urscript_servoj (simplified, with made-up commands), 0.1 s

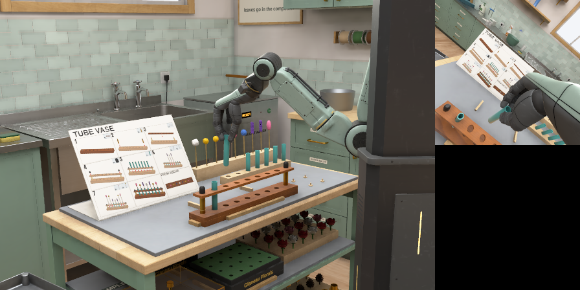R joints -75 5 128 -17 -94 19, 245 455 257, 5 5 -100, 65 75 8, 9, tips 20 42 149, 31 69 150, 8 70 149, -13 52 67. Torso joints 812. Base. Camera -1382 484 592, 98 0 -22, 0 -100 -1
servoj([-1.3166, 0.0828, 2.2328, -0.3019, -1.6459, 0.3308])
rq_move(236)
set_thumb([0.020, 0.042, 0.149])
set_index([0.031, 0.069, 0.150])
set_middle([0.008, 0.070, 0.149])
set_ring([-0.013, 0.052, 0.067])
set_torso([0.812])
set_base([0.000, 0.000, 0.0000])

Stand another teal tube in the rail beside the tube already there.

servoj([-1.4011, 0.0533, 2.2123, -0.3424, -1.6193, 0.4081])
rq_move(255)
set_thumb([0.020, 0.050, 0.146])
set_index([0.030, 0.064, 0.148])
set_middle([0.008, 0.067, 0.148])
set_base([0.000, 0.000, 0.0001])
